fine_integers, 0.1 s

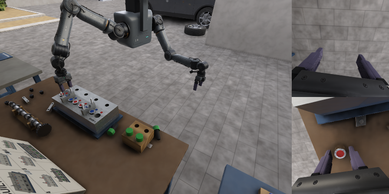R 48 -729 890, 0 0 -100, 15 -99 0, 47. L 615 183 732, 0 0 -100, 0 100 0, 94. Base. Camera 1058 -1025 1526, -53 59 -61, 74 67 1
4804,-72914,88996,31285,2361,-1,4742,61478,18311,73201,1,31416,1,9400,0,0,0

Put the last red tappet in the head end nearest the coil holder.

4783,-72920,89023,31283,2360,-10,742,61477,18307,73204,1,31416,0,9400,2,-5,-2
